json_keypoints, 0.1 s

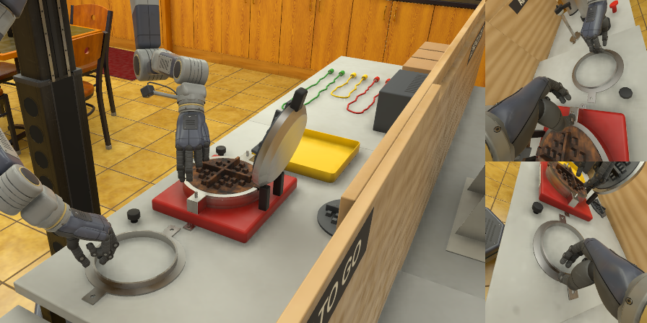R 422 -399 842, 0 0 -100, 50 87 0, 16, tips 15 31 124, 24 62 125, 6 62 125, -10 40 66, -22 39 60. L 473 -139 937, 1 0 -100, -55 83 -1, 31, tips 15 -24 124, 23 -69 125, 6 -70 125, -10 -40 66, -21 -39 59. Base. Camera 1046 -929 1484, -42 78 -47, 87 48 3
{"right": {"points": [421.9, -399.4, 962.3, 412.9, -415.1, 842.3, 431.0, -383.8, 842.3], "thumb": [14.7, 31.1, 124.0], "index": [23.8, 62.4, 124.9], "middle": [6.2, 62.2, 125.4], "ring": [-10.2, 39.8, 66.3], "little": [-21.6, 38.6, 59.8]}, "left": {"points": [472.5, -138.0, 1057.0, 459.3, -117.3, 936.8, 487.5, -159.7, 937.2], "thumb": [15.0, -23.8, 124.1], "index": [23.4, -69.4, 125.4], "middle": [6.4, -70.2, 124.8], "ring": [-9.7, -40.4, 66.1], "little": [-21.1, -38.7, 59.4]}, "base": [0.0, 0.0, 0.000]}

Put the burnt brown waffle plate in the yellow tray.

{"right": {"points": [421.5, -398.8, 970.4, 412.5, -414.3, 850.4, 430.5, -383.2, 850.4], "thumb": [14.7, 30.7, 124.1], "index": [24.0, 62.4, 124.9], "middle": [6.1, 62.3, 125.3], "ring": [-10.2, 39.8, 66.2], "little": [-21.4, 38.6, 59.9]}, "left": {"points": [482.7, -85.6, 1055.4, 467.0, -65.2, 935.5, 498.4, -105.3, 935.3], "thumb": [15.2, -23.6, 124.1], "middle": [6.3, -70.2, 124.8], "little": [-20.8, -38.6, 59.3]}, "base": [-0.1, 0.0, 0.000]}
